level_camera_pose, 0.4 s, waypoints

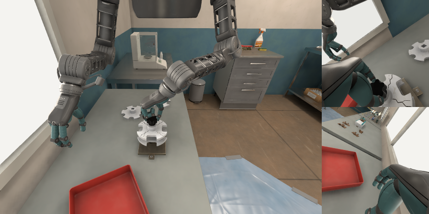R -282 353 357, 0 100 1, -27 1 -96, 57, tips 15 11 124, 24 82 125, 6 83 125, -10 40 66. L -37 384 490, 0 100 0, 100 0 6, 18, tips 15 -23 124, 16 -68 125, 6 -44 69, -10 -40 61. Base. Camera 1407, 0 55 83, 100 0 0
R430588339500600501473501404057t500500500i500500500m500500500r500500500 L491596373500600500600500506018t500500500i500500500m500500500r500500500 B500500500

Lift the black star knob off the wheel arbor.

L491596373500600500586500551004t502477494i502522493m500500495r500499497
